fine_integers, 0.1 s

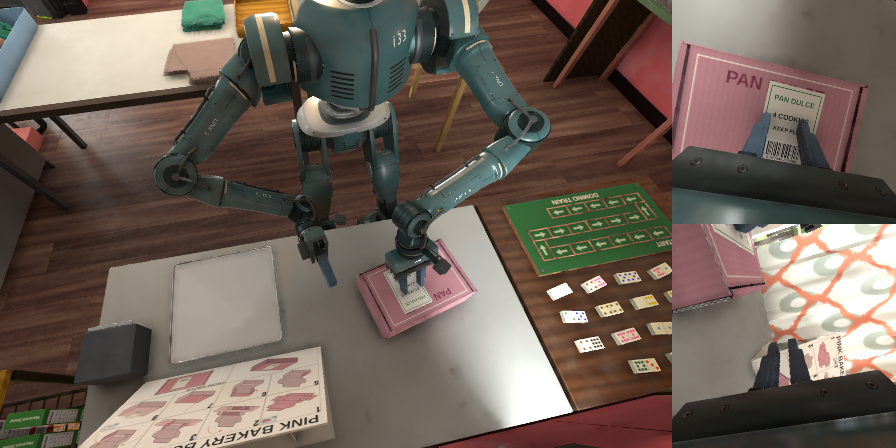R 480 -188 115, 99 14 -9, 8 2 100, 13. L 534 2 91, 38 6 -93, 16 -99 0, 35. Base. Camera 729 -234 831, -48 12 -87, 26 97 -1
48039,-18759,11522,11922,13852,12641,1311,53367,181,9090,-30461,-2385,-6013,3536,0,0,0

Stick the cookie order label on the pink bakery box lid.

48096,-18742,11483,11904,13855,12633,1311,52909,158,9541,-30488,-2383,-5979,3522,-2,-3,-1
